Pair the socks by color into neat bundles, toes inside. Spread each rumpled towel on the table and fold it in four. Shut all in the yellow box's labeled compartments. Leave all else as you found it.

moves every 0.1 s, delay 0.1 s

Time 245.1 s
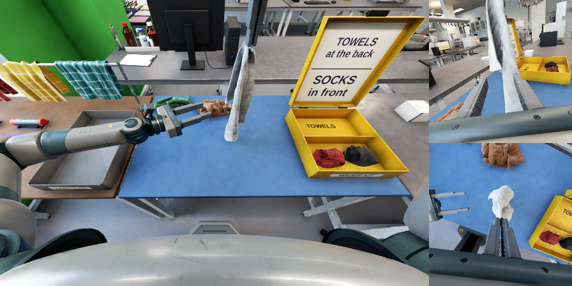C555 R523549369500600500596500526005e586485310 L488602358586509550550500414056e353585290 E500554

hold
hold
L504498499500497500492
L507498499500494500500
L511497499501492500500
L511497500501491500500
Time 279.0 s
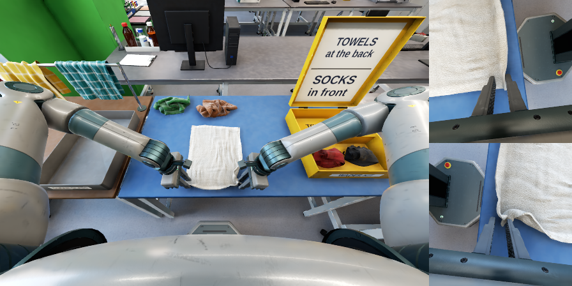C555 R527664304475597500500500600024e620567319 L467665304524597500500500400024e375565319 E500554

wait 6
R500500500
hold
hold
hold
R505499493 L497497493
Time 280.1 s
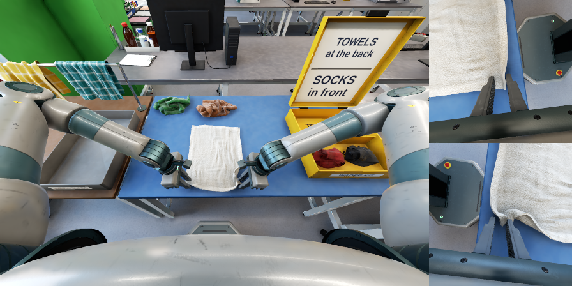C555 R527664304476597500500500600024e620567319 L467665304524597500500500400024e375565319 E500554

R511498487500500499500 L494495487
R516495484500499498500 L491492483501501501500
R517491485500498497500 L490489485501502502500
R516488491500497496500 L490486490501504504500
R511490495500497497500 L492488495
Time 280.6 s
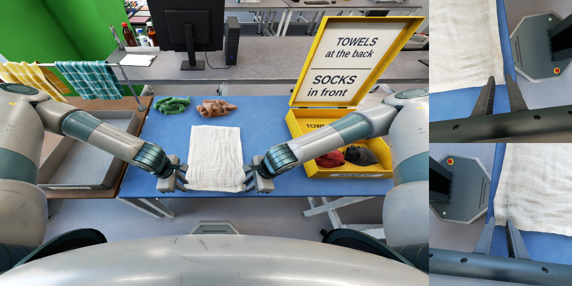C555 R532662299478598500498500600024e624566317 L464661299522598500498501400024e373564317 E500554

L496493498500502503500
hold
L500499499
hold
hold
R499493504501497499514 L499495503501504501514
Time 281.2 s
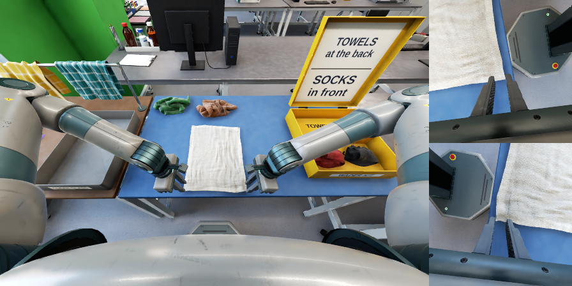C555 R534661299480598499496500600024e625564316 L463660299520598500496500400024e374562318 E500554

R499486509502494499500e495479506 L499490507502508501500e506481505
R499480513502492499500 L499486511502512502500
R500478515502491499500 L498484512502513502500
R499478516502490498500 L498484512502514503500
R499479518502489498500 L498485511503514503500
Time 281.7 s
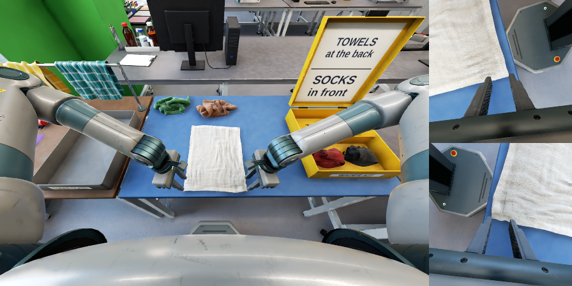C555 R534655303481598500487498599038e623555318 L462655302518598499483502401038e376553320 E500554

R498482520502488498500 L499488508503514503500e505484504
R497486522503488498500 L499491505502515502500e501496500
R495489525503486497500 L499493502502514502500
R492490528504485497500e481477511 L499494500502514502500
R488491532504483496500e474477515 L500495499502514501500
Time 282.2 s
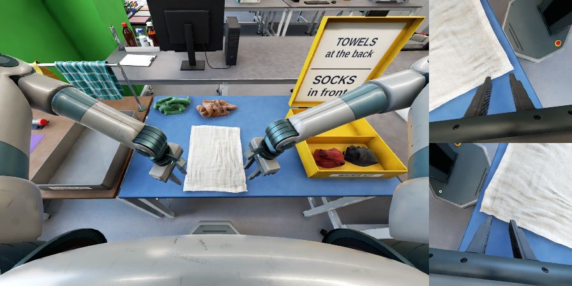C555 R532649313484599500469495595038e618544321 L462651305514599500463505407038e377549321 E500554

R484491536505482496500e468477517 L501495498501514501500
R478492540505481495500e462481520 L501495498501514501500
R472492543505480495500e457484521 L501495499502515501500
R466492546506479495500e453487521 L501496499502516501500
R462492548506478495500e451488520 L502496499502516502500
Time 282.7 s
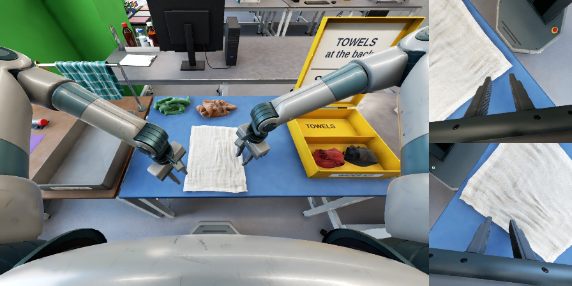C555 R524646329491600503444492583038e602536329 L462650305512599499444506417038e380545322 E500554

R458493550506478495500e446493520 L502496499502517502500
R455493552506478495500e445494518 L503496499502517502500
R452494552506478495500 L503497499502517501500
R451495552506477495500 L503498499502517501500
R451495550506477495500 L503498499502517501500e505500503
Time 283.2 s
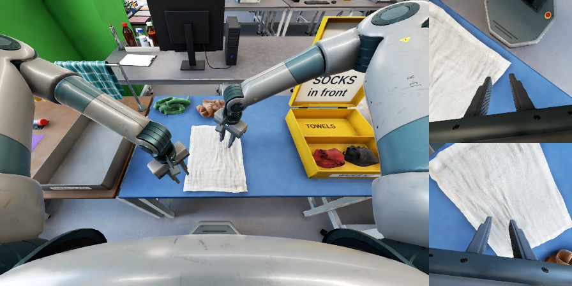C555 R506643350496600508421492560038e579534336 L463648305510600499426507433038e385541324 E500554

R453496549506478495500 L503498499502517502500e504507503
R456497545506478495500 L503498499501516502500
R458498543506479495500 L503499499501516502500
R461499540506481495500 L503500498502517501500
R463502538505484495500 L503501497502518500500
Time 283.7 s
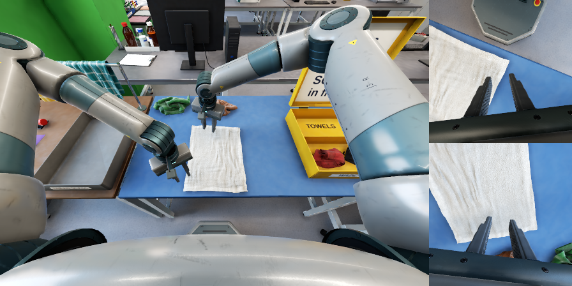C555 R486642370500599515405495531038e558538339 L464648305507600499412506453038e388542326 E500554

R464508536505486495500 L504504494502519500500
R464513535504488495500 L504507493501519500500
R467519532504489495500 L504511491501519500500
R471521528504490496500 L503513492501518500500e505516503
R477523522504490496500 L503514492501517500500e501522502
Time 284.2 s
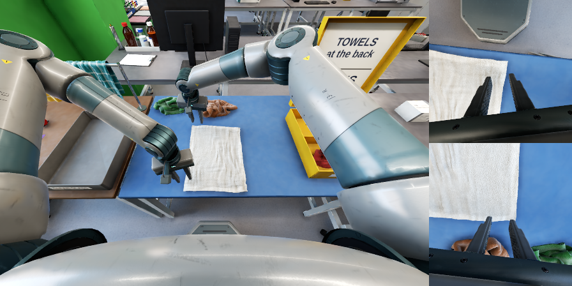C555 R471646385504598520401502512038e538548338 L465651303507600500402507479038e391544328 E500554

R483523517503491496500 L502515494501516500500e500522501
R490523511503492497500 L502516496501513500500
R496525505502494497500 L502518497501509500500
R500527501 L502523498501505500500
R501528499 L501525499e493537495
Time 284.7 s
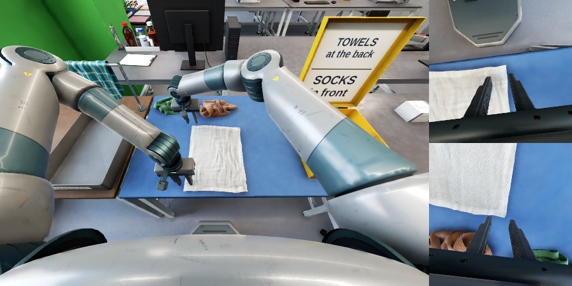C555 R465657391507597524400507501038e528558336 L466658301507600499400507499038e392553329 E500554

R501520499 L500520499e491533494
hold
hold
R502499498
hold
